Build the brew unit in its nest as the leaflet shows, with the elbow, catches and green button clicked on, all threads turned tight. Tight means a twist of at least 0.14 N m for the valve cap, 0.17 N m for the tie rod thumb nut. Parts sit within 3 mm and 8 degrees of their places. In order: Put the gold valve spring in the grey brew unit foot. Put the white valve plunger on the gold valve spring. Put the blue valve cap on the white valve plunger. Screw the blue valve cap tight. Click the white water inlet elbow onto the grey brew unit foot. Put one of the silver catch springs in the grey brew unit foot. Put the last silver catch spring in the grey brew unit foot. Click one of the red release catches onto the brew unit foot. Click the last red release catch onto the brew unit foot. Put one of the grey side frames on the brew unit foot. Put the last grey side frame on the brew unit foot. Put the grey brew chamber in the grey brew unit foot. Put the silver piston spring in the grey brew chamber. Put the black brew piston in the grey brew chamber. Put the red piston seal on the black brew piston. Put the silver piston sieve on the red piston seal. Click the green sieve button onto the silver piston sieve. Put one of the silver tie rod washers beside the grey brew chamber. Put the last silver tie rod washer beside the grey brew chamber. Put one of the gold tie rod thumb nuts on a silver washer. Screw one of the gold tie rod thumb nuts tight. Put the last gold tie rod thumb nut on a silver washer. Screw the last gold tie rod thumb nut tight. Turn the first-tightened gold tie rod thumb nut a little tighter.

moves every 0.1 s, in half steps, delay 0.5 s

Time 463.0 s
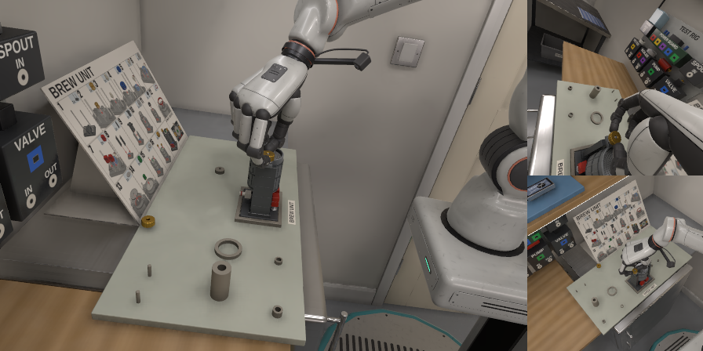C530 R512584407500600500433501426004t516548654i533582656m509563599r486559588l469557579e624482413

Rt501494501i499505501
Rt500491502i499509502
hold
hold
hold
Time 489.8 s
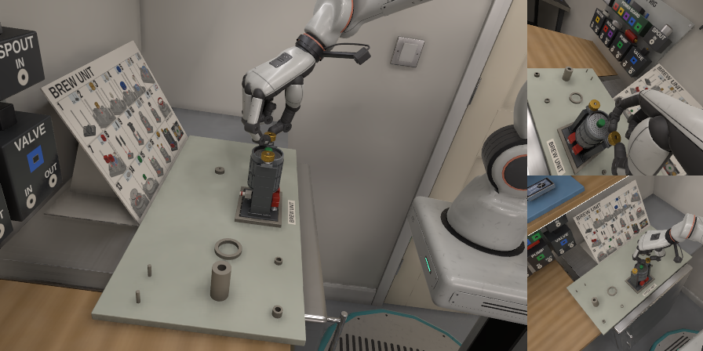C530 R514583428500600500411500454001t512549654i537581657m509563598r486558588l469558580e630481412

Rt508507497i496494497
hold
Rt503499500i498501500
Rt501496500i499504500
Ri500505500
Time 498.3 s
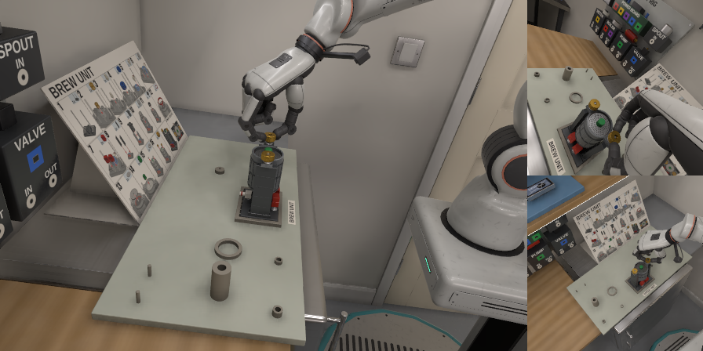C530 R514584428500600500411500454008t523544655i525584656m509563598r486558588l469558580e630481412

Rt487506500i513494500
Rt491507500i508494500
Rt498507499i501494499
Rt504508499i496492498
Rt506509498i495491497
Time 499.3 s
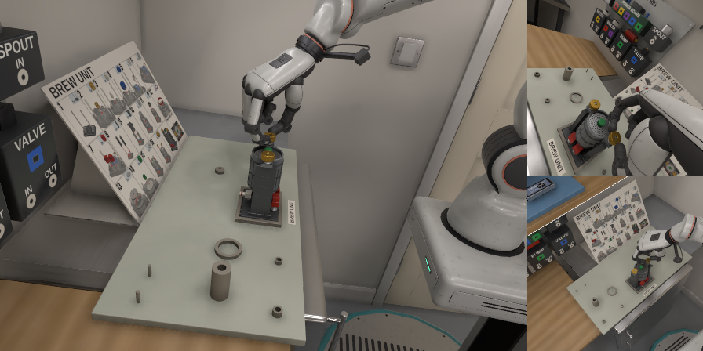C530 R514584428500600501411500454000t511550654i538580656m509563598r486558588l469558580e630481412

Rt510505497i494496497
Rt510506497i495495497
Rt509507497i496494497
Rt508508497
Rt503499499i498501499
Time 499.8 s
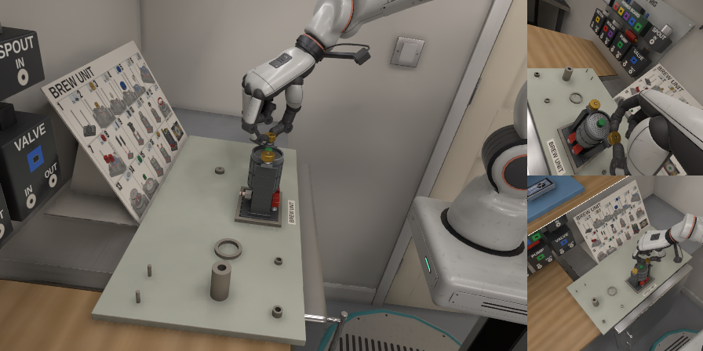C530 R514584428500600501411500454004t515547655i533582657m509563598r486558588l469558580e630481412

Rt502496499i500504499
Rt500496499i500504499
Rt496498500i504503500
Rt490501500i509499500
Rt487505500i513496500
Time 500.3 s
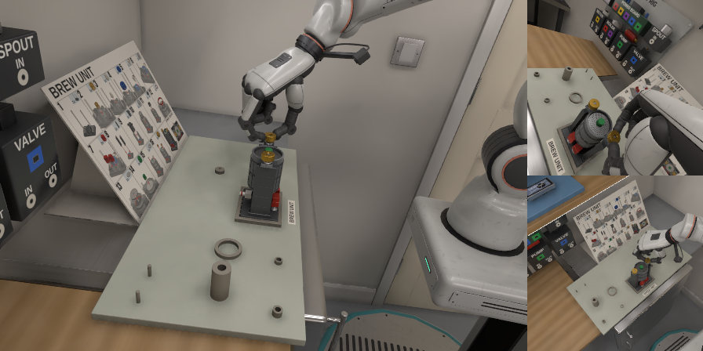C530 R514584428500600500411500454008t524545654i526585657m509563598r486558588l469558580e630481412

Rt489506500i511494500
Rt495507500i504494500
Rt502508499i498492499
Rt506509498i495491497
Rt507507498i495493497
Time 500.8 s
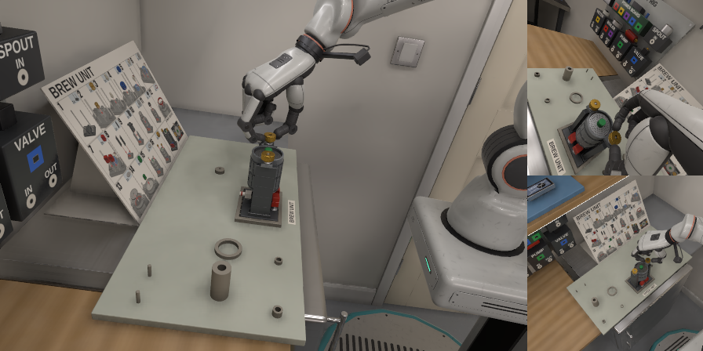C530 R514584428500600501411500454011t515543654i535587656m509563598r486558588l469558580e630481412

hold
Rt507505498i495495497
Rt508504498i495495497
Rt509504498i494495497
Rt510505497i494495497
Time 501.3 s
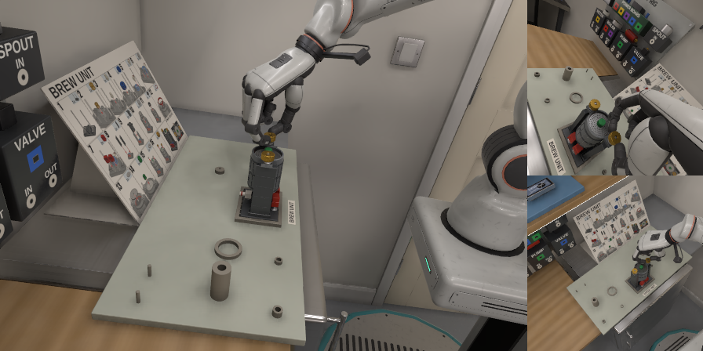C530 R514584428500600501411500454000t511550654i538580656m509563598r486558588l469558580e630481412

Rt510506497i495495497
R502500500t510507497i496494497
Ri497494497
Rt504500499i497500499
Rt502497499i499503499
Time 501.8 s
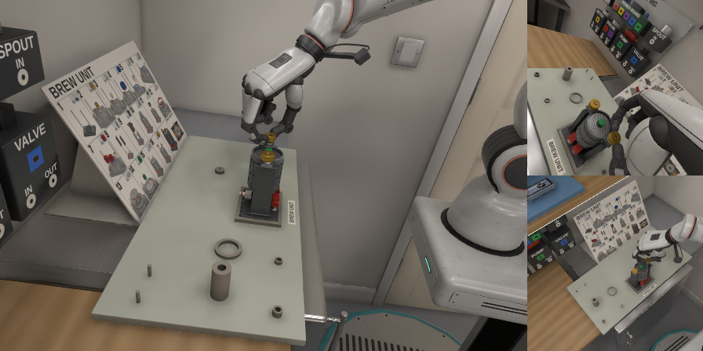C530 R514584428500600501411500454006t516546655i531583657m509563598r486558588l469558580e630481412

Rt501496499i500504499
Rt498497500i503503500
Rt493500500i508501500
Rt488503500i512497500
Rt487506500i512495500
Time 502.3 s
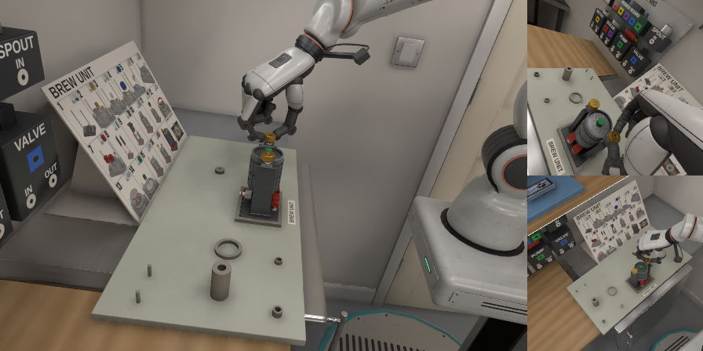C530 R514584428500600500411500454010t523543654i525586656m509563598r486558588l469558580e630481412

Rt492506500i506494500
Rt499508499i500493499
Rt505509498i496491497
Rt506509498i495491497
Rt507506499i496494498
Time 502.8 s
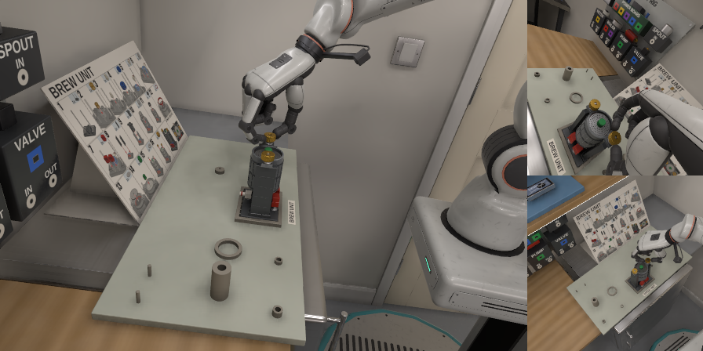C530 R514584428500600501411500454009t512544654i538586656m509563598r486558588l469558580e630481412

Rt507505498i495494497
Rt508504498i495495497
Rt509504497i494495496
Rt510505497i494495496
Rt510506497i494495497
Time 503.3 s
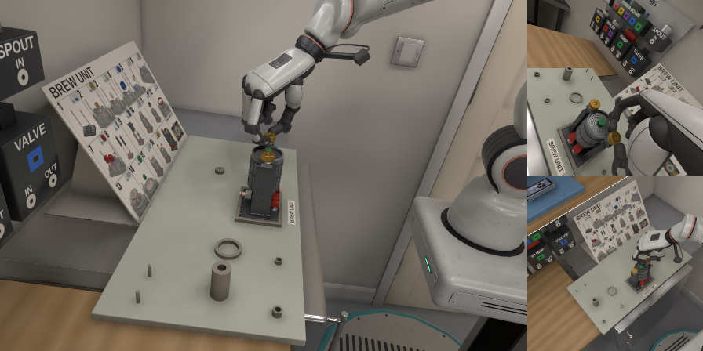C530 R514584428500600501411500454000t511550654i538580656m509563598r486558588l469558580e630481412

R502500500t509506497i495494497
Rt508507497i496494497
hold
Rt503499500i499502500
Rt501496500i500505500
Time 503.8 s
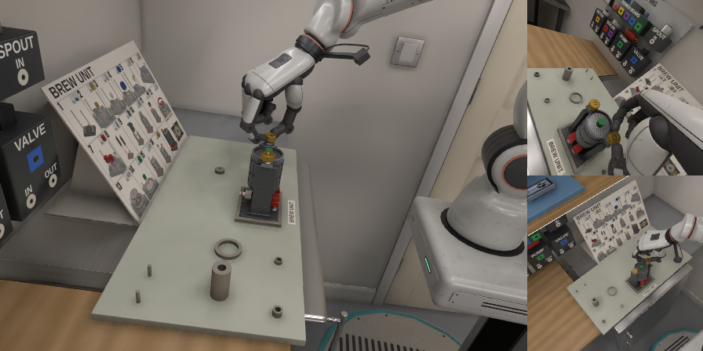C530 R514584428500600500411500454006t518546654i530584657m509563598r486558588l469558580e630481412

Rt499496500i501504500
Rt495498499i506502499
Rt489502500i510498500
Rt487505500i513495500
Rt490506500i509494500
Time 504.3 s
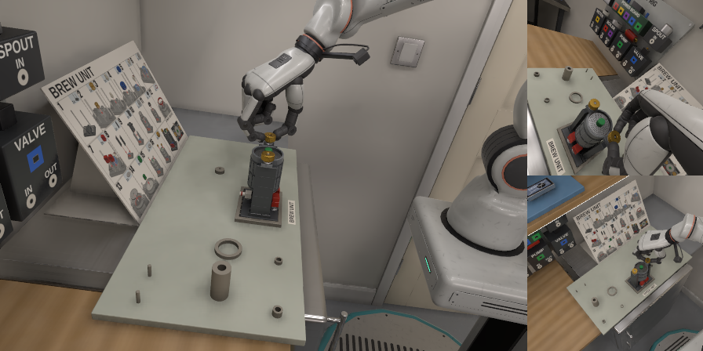C530 R514584428500600500411500454010t524543655i525587657m509563598r486558588l469558580e630481412

Rt497507499i503494499
Rt503508498i497492498
Rt506509498i495491497
Rt506506499i495493498
Rt506505499
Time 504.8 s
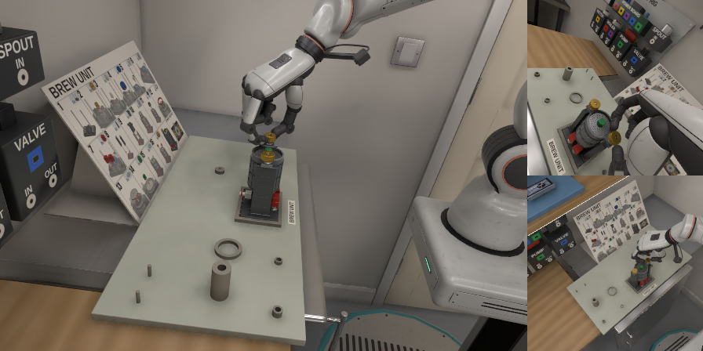C530 R514584428500600501411500454007t510546654i540584656m509563598r486558588l469558580e630481412

Rt507504498i495495497
Rt508504497i495495496
Rt509504497i494495496
Rt509505497i494495496
Rt509506497i494495497
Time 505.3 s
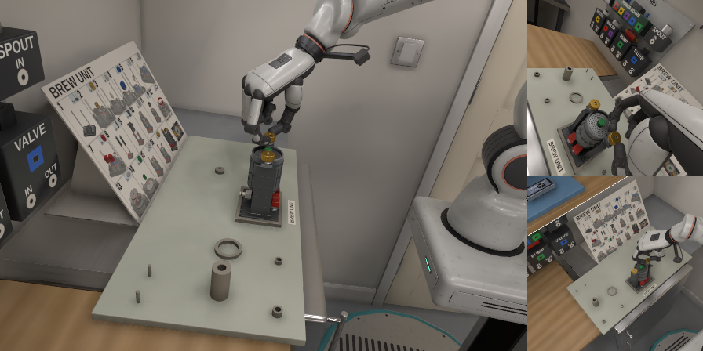C530 R514584428500600501411500454001t512550654i537581657m509563598r486558588l469558580e630481412

Rt508507497i495494497
Rt507507497
Rt503499500i498501500
Rt502497500i500504500
Rt500496500i500505500
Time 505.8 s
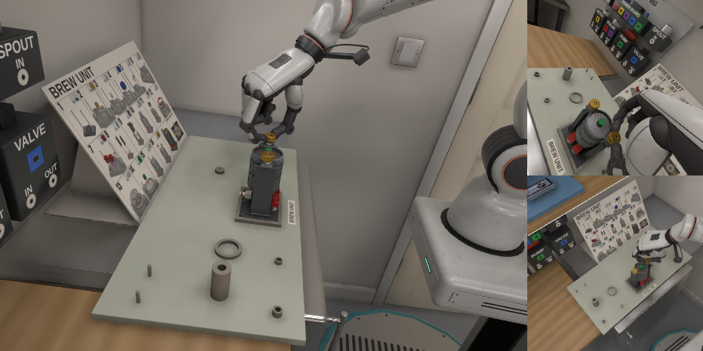C530 R514584428500600501411500454006t520546654i529584656m509563598r486558588l469558580e630481412

Rt497497499i504503499
Rt491500500i509500500
Rt487504500i512496500
Rt488506500i511494500
Rt494507499i505494499
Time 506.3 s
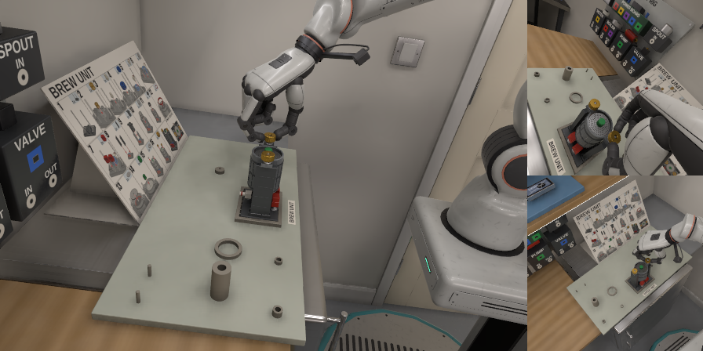C530 R514584428500600500411500454012t524542654i526588656m509563598r486558588l469558580e630481412

Rt501508499i499493499
Rt505509499i495492498
Rt507507499i495493498
Rt506505499
Rt507504498i496495497
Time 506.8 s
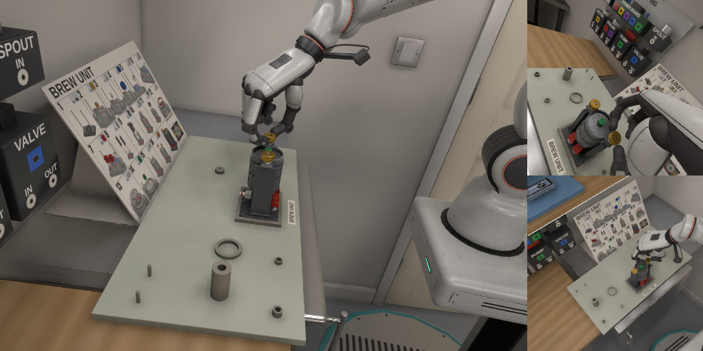C530 R514584428500600501411500454005t509547654i540583656m509563598r486558588l469558580e630481412

Rt507504498i495495497
Rt508504497i494495496
Rt509505497i495495496
Rt509505497i495495497
Rt509506497i496494497
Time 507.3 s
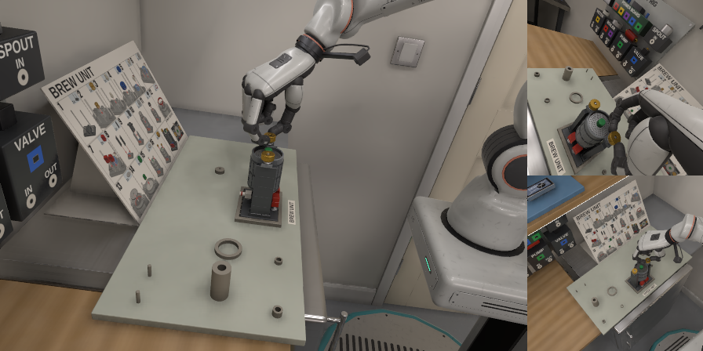C530 R514584428500600501411500454001t513550654i537581657m509563598r486558588l469558580e630481412

Rt508507497i496494497
Rt504500500i497501500
Rt502498500i498503500
Rt502496500i500505500
Rt499497499i502504499
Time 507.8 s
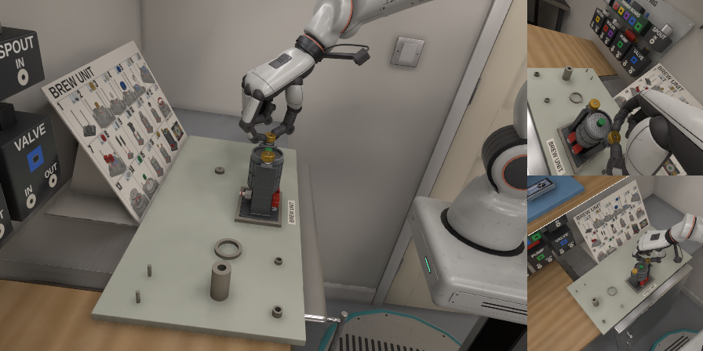C530 R514584428500600500411500454007t520546654i528584657m509563598r486558588l469558580e630481412

R502500500t494499499i507501499
Rt488502500i511497500
Rt487505500i512495500
Rt491506500i508494500
Rt498507499i502494499
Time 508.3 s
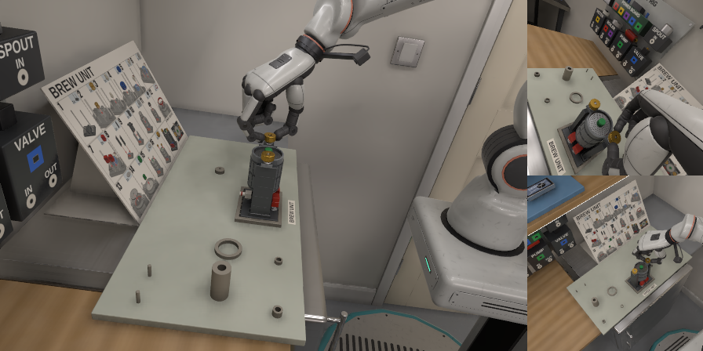C530 R514584428500600500411500454013t524542654i526589656m509563598r486558588l469558580e630481412

Rt504509499i497492498
Rt506509498i494491497
Rt506506499i495494498
Rt506504499
Rt507504498i496495497
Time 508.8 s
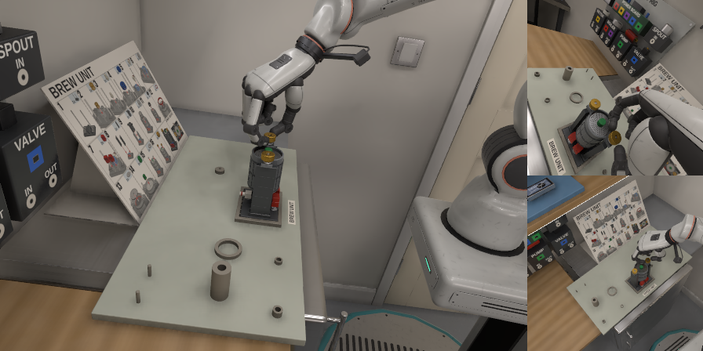C530 R514584428500600501411500454004t509548654i540582656m509563598r486558588l469558580e630481412

Rt508504498i495495497
Rt509504498i494496497
Rt509505497i494495497
Rt510506497i495495497
Ri496494497
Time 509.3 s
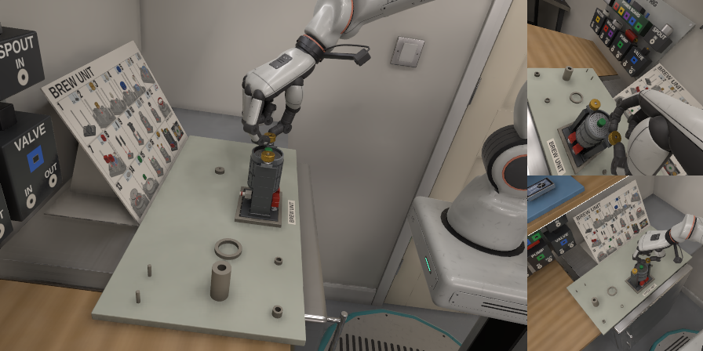C530 R514584428500600501411500454001t513549654i536581656m509563598r486558588l469558580e630481412

Rt507507497
Rt503499499i498501499
Rt502496499i499504499
Rt500496499i500505499
Rt496498500i505503500
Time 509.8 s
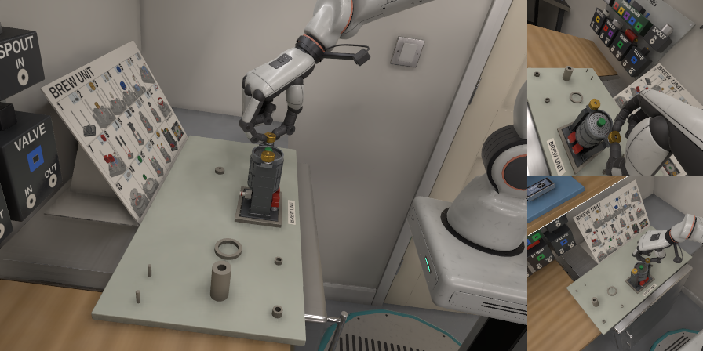C530 R514584428500600500411500454007t522545655i527584657m509563598r486558588l469558580e630481412

Rt490501500i510499500
Rt487504500i513495500
Rt488506500i510494500
Rt495507500i504494500
Rt502508499i498493499
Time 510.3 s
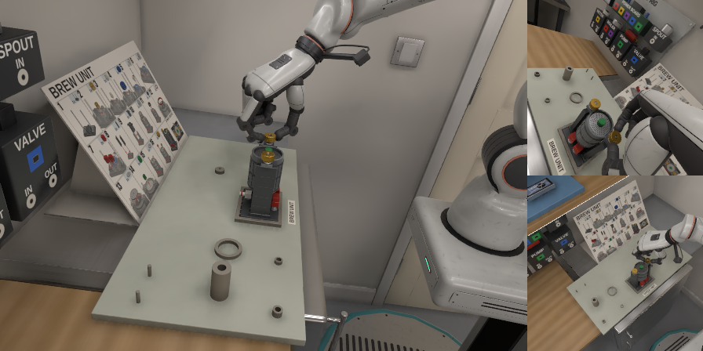C530 R514584428500600500411500454014t523541654i527589656m509563598r486558588l469558580e630481412

Rt507509498i495491497
Rt507506499i495493498
Rt506505499
Rt506504498i495495497
Rt508504498i495495497
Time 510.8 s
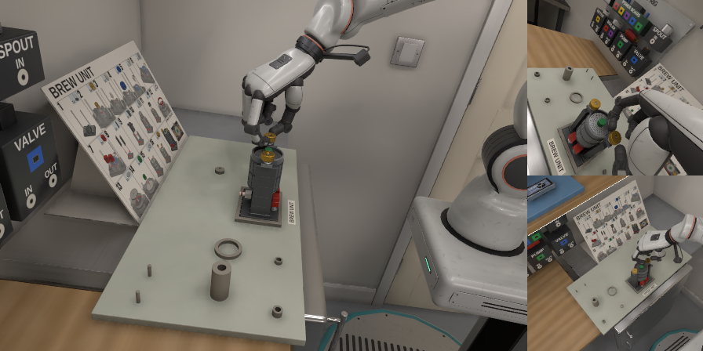C530 R514584428500600501411500454002t510549654i539581656m509563598r486558588l469558580e630481412

Rt509504497i495496496
Rt509505497i494495496
Rt509505497i494495496
Rt509506497i495494497
Rt508507497i497494497
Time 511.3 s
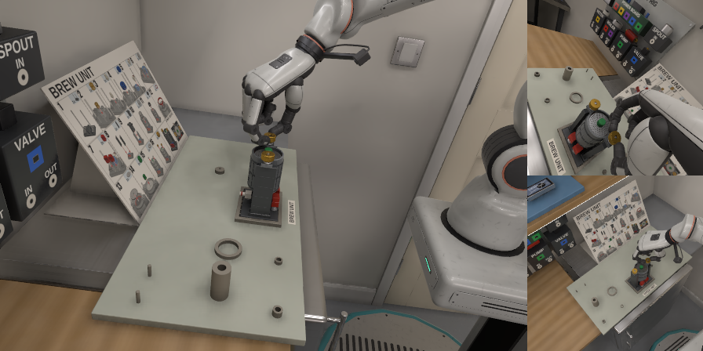C530 R514584428500600500411500454002t513549654i535581657m509563598r486558588l469558580e630481412

Rt504500500i498500500
Rt502497500i499503500
Rt501496500i500505500
Rt499497499i503503499
Rt493500500i508501500
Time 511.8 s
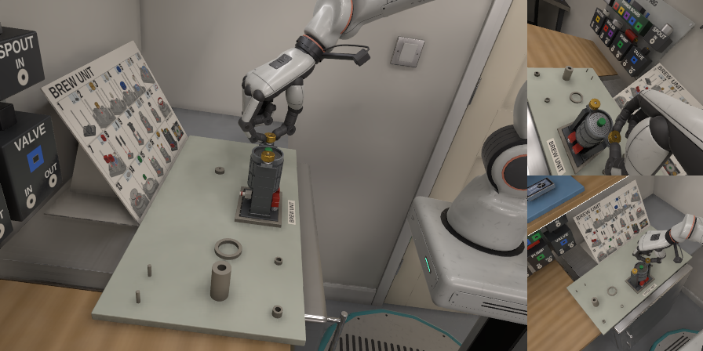C530 R514584428500600500411500454008t522545654i526584657m509563598r486558588l469558580e630481412

Rt488503500i512497500
Rt487506500i512495500
Rt492506499i506494499
Rt499508499i500493499
Rt505509499i496491498
